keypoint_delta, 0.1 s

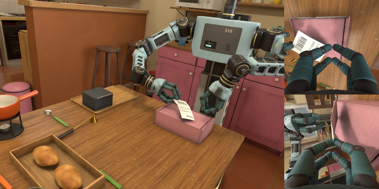R 206 378 887, 89 29 -35, -23 95 20, 0, tips 19 -1 128, 19 8 129, -19 6 130, -19 -3 130. L 317 374 784, -28 94 20, 74 34 -57, 1, tips 19 10 130, 19 -7 129, -19 -7 130, -19 8 130. Base. Camera 521, 4 39 92, 100 -10 0

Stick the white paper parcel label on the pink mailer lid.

R485499485509497525509498524t500522484i500465474m500462468r500539466 L499501500505501497497497503t500501501i500496502m500496502r500503502 B500500500
